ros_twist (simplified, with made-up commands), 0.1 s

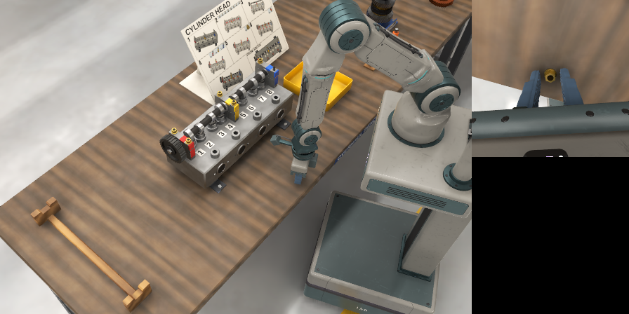R 355 171 16, -1 0 -100, 5 -100 0, 26. Base. Camera 246 1096 1312, 20 -57 -80, -94 -33 0

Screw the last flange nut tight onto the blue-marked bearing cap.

twist: {linear: {x: 0.000, y: 0.000, z: 0.000}, angular: {x: 0.00, y: 0.00, z: 0.00}}
gripper: {position: 0.006}
cmd_vel: {linear: {x: 0.000, y: 0.000}, angular: {z: 0.00}}
